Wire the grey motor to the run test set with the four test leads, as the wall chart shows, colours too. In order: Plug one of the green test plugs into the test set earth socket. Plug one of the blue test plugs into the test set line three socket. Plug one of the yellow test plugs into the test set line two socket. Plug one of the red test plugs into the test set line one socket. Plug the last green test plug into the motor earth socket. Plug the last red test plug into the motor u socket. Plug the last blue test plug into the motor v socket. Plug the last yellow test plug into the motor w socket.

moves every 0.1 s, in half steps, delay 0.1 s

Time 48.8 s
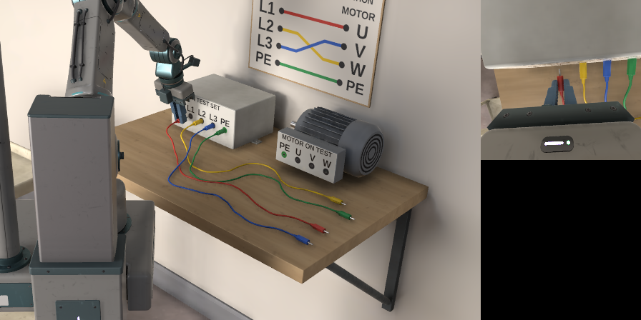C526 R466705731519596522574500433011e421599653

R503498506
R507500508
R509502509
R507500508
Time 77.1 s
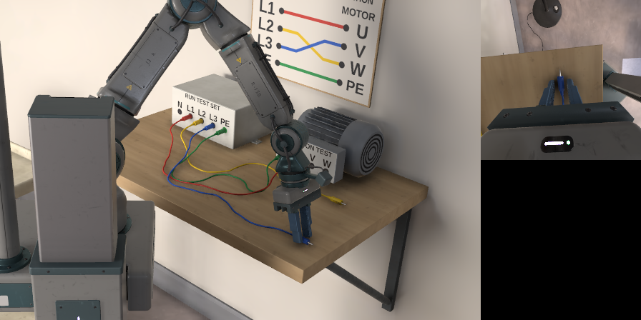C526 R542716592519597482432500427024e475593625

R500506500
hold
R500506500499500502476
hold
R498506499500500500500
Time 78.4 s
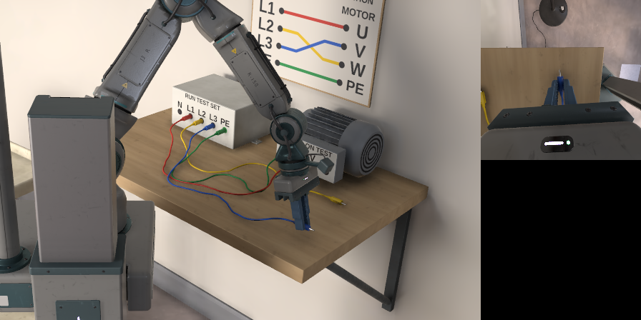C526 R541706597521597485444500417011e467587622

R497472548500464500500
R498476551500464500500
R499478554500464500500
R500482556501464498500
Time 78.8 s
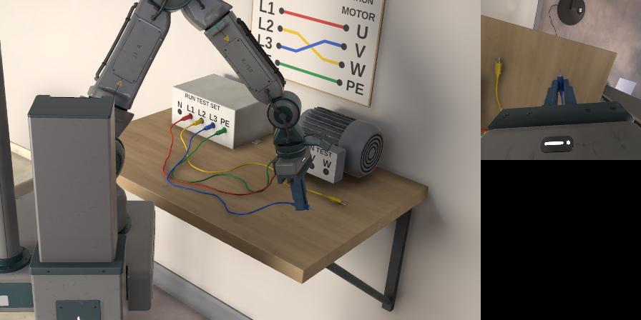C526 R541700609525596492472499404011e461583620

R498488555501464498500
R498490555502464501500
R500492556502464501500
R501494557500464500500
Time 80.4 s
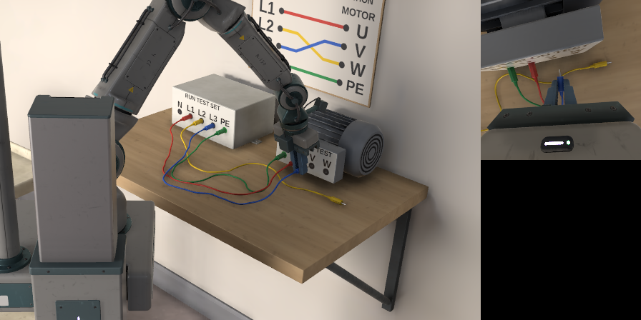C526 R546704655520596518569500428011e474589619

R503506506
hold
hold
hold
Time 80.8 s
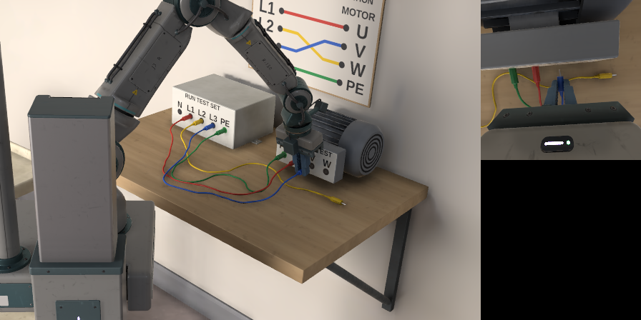C526 R547705656518596520574500433011e475590619

R502500501
R503498506503500499500
R504498509
R505498507501500498500
R507500508
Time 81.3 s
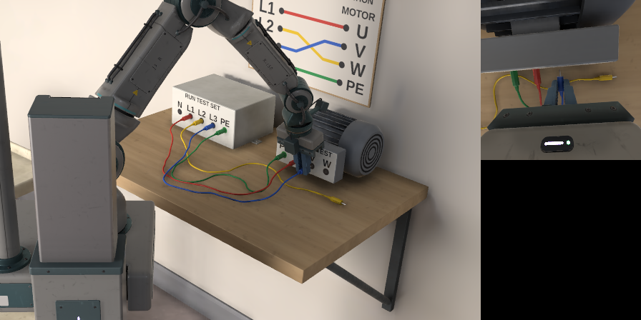C526 R547705658519596521574500433011e475590619

R507500508
R507500508
R507498508
R509498509
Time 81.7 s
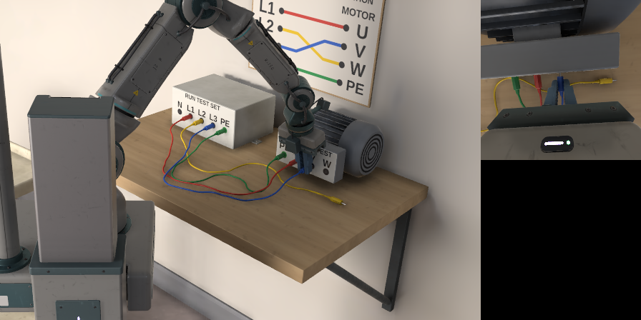C526 R549705659519596521574500433011e476591620

R511498513
R511500513
R511500513
R515500515
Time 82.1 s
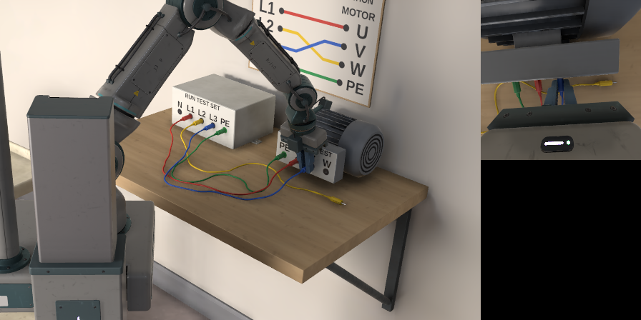C526 R550705660518596520574500433011e477592621

R516500517
R513500514
R510500510
R508500506
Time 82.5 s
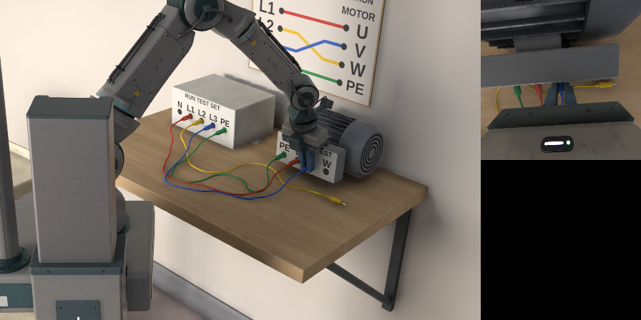C526 R550705661518596520574500433011e477593622

R504500505
R502500501
R501500498
R497500496
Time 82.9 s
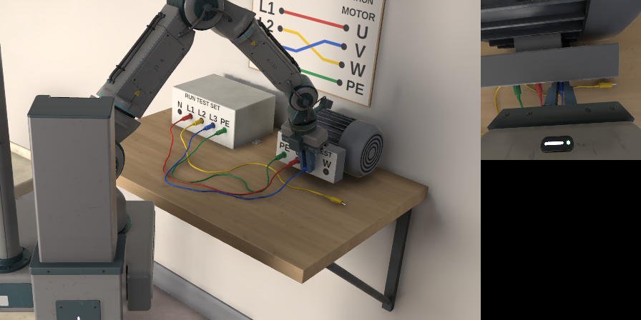C526 R550705661519596521574500433011e477592621

hold
hold
R498498499
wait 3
R500500500
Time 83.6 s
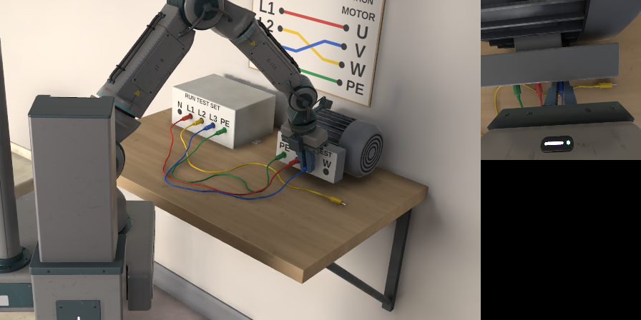C526 R550705661519596521574500433011e477592621

hold
hold
hold
R500500500500500500513
hold
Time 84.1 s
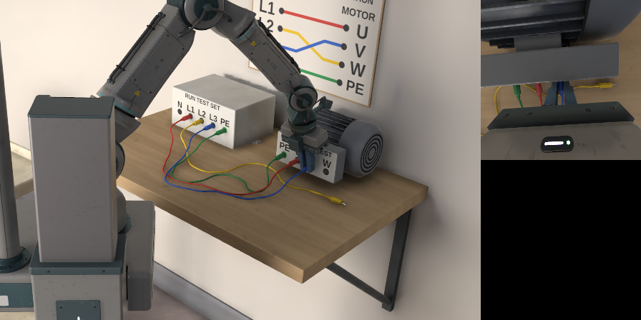C526 R550705661519596521574500433022e477592621

hold
hold
R498498499
R495488493502504501500
R490478485501512503500
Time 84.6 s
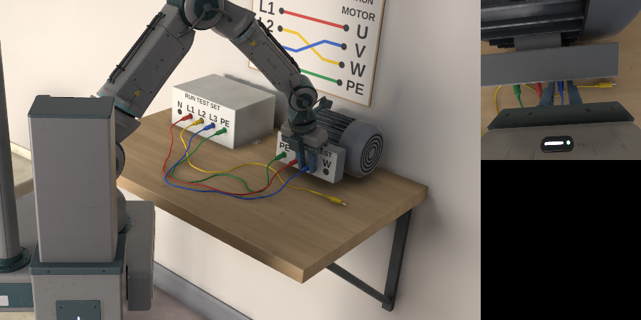C526 R550704660519596521572501431024e476591620

R489474478500520504500
R491474479500528504500
R494474477499534506500
R497472476500536509500
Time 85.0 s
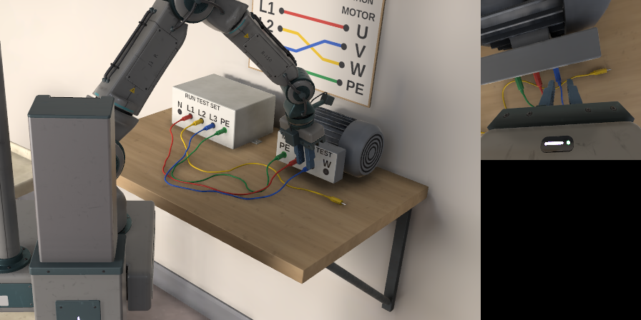C526 R548698655519597517555503417024e471588620

R502474474500536509500
R507478474501536507500
R513480475499536506500
R518484475498536508500
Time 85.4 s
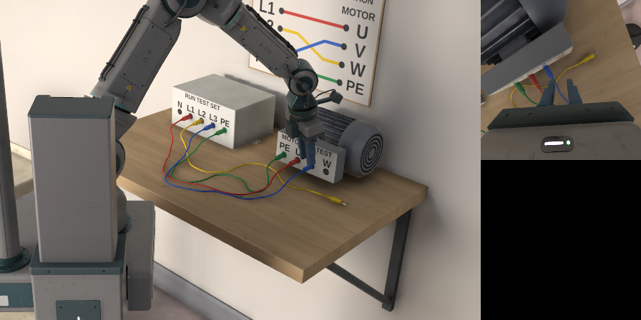C526 R549693650518598512534506406024e468587621

R522490475500536509500
R527494476501536507500
R529498479499536506500
R528504481499536506500
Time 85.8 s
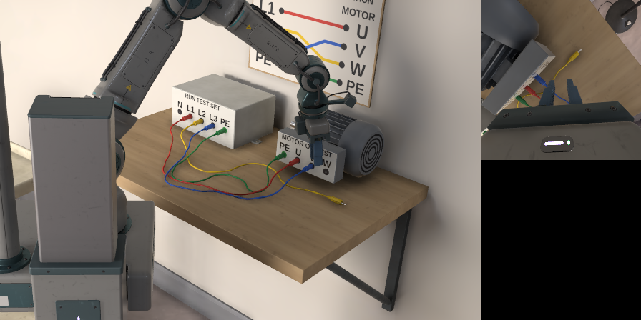C526 R555692645515599507507507400024e471590624

R528510485501536507500
R528514485501536507500
R527518487501536507500
R524522488500536509500
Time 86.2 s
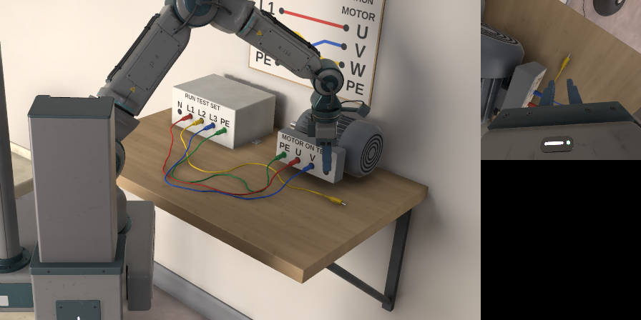C526 R560695641511599504479506402024e476596627

R522524489498538508500
R520526492499538506500
R515530497501536507500
R512532495501536507500
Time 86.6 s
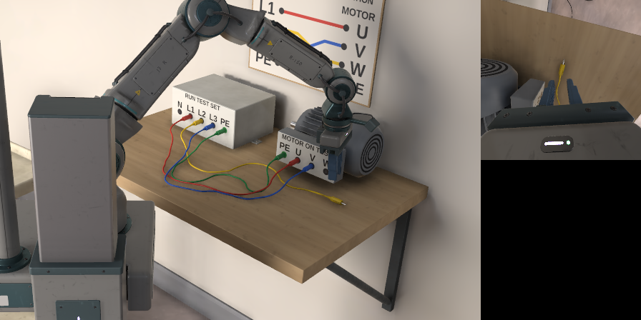C526 R565701640506600501452504412024e482603631

R509534496499536506500
R505534498501536507500
R504532497502530505500
R502528496500524504500
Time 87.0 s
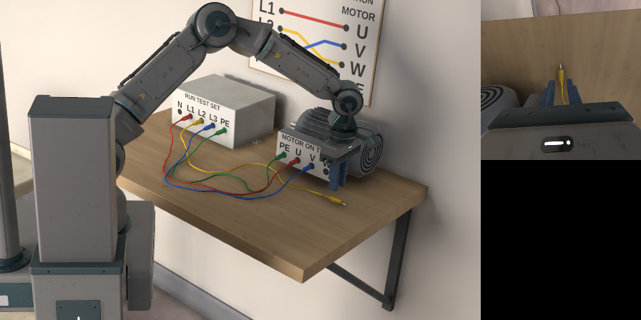C526 R566709639500600501430501429024e486610634

R500516500499514502500
hold
hold
R500500500
hold
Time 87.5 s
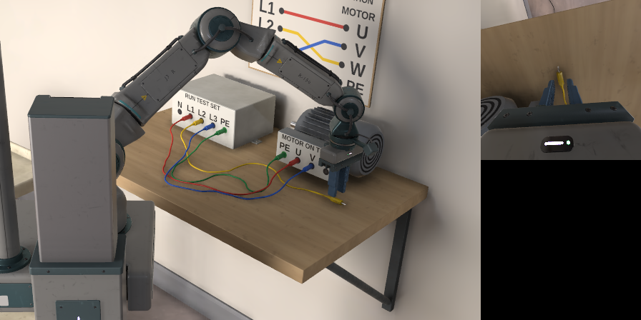C526 R566710639500600500427500432024e487611635

R500510500
R500518500500502500500
R500524500
R500524500
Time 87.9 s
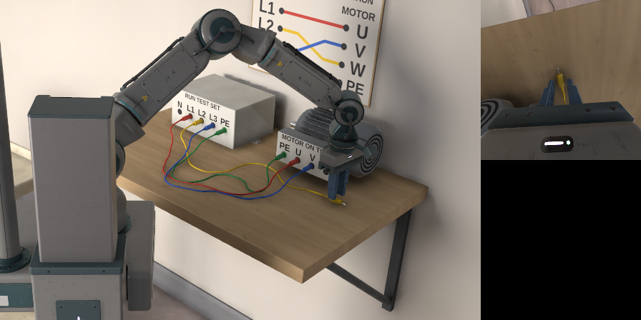C526 R566714639500600500426500433024e488613635

R500520500
R500514500
R500508500
R500504500
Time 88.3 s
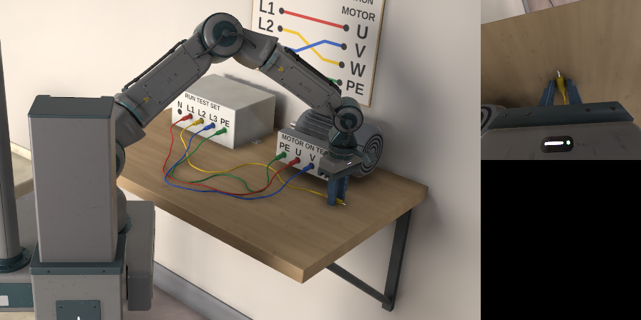C526 R566717639500600500426500433024e489614636

R500504500499500502476
hold
hold
hold
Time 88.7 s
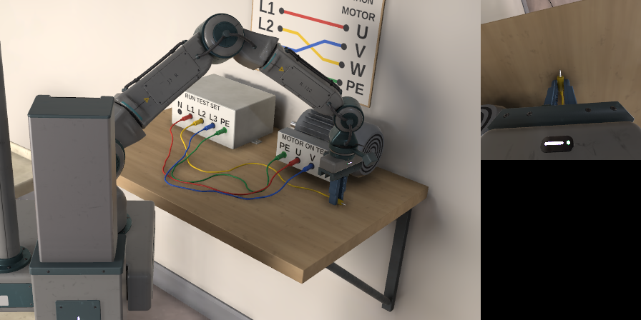C526 R566717639500600500426500433011e489615636

R496498498
R492484494500500500500
R490472490
R489466487
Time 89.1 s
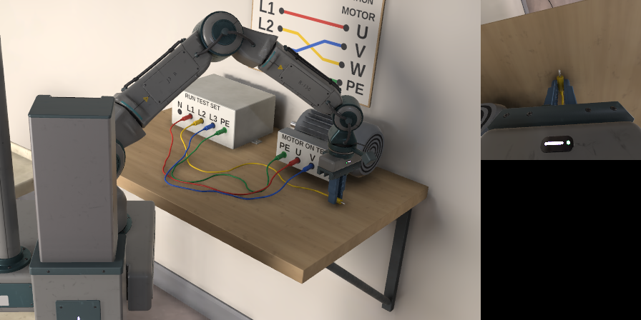C526 R565714638500600500426500433011e487612635

R487470486500498500500
R486470488500496500500
R485470490500492500500
R485470490500482500500
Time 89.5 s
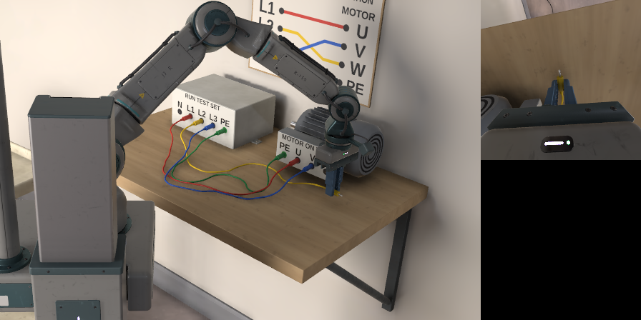C526 R562707635500600500428500430011e484606633

R486470488500472500500
R485472490500466500500
R483472489500464500500
R482472491500462500500
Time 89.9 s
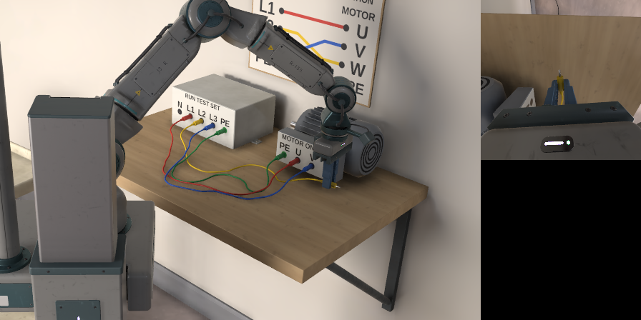C526 R559701633500600500447500415011e480600629

R481472490500462500500
R480474491499462502500
R478476495500462500500
R474478498500462500500
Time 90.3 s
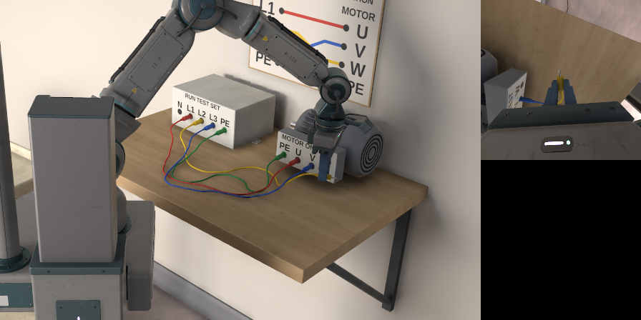C526 R554695631500600500474500404011e477594624

R471482503500462500500
R474492511500462500500
R479504518500462500500
R485514524500462500500
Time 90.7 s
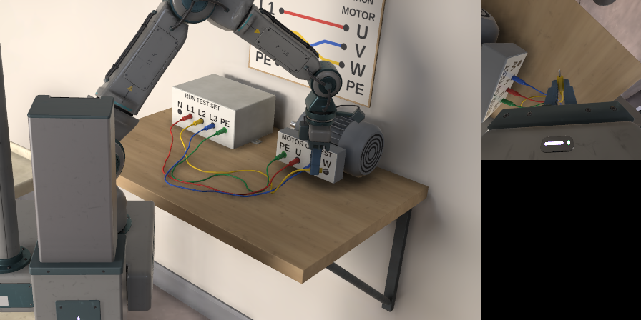C526 R549693633500600501502501400011e473590622

R493518526500462500500
R502520526500462500500
R507522526501462498500
R507522524501462498500
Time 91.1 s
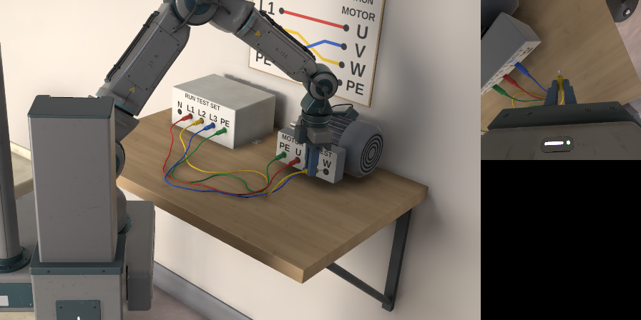C526 R549698640501600501534501406011e475592623

R510520524501462498500
R512520524501462498500
R514522525500462500500
R517520523500462500500
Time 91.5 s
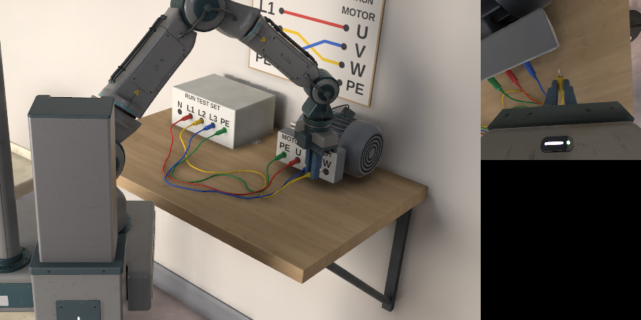C526 R551702644501600501557501418011e479596624

R517518520501466498500
R515514519501472498500
R510510515500480500500
R505506507500490500500
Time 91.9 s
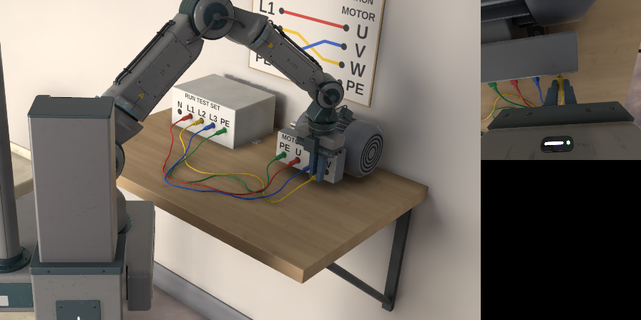C526 R555706648501600501573501432011e483599624

hold
hold
hold
hold
R501500503
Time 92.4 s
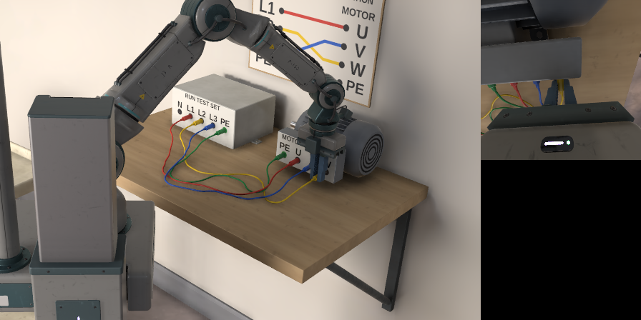C526 R555706649501600502574500433011e483599624

R502498505499500497500
R503500506
R505500507
R507500508
